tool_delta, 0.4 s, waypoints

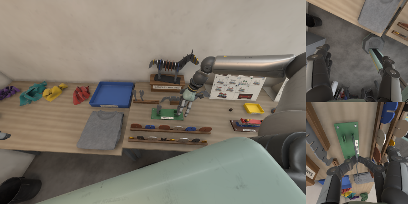R 192 586 408, -26 96 -11, -3 -12 -99, 0, tips 0 -8 144, 23 80 145, 0 7 146, -23 80 145. L -507 295 77, 0 100 0, 96 0 28, 126, tips 0 76 145, 23 -74 147, 0 -74 147, -23 -74 147. Base. Head -16 53. Camera 756, 0 80 60, 100 0 0

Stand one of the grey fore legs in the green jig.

R501499505t500513493i500500500m500480489r500500500 L500500500500500500500 B500500500 E501500
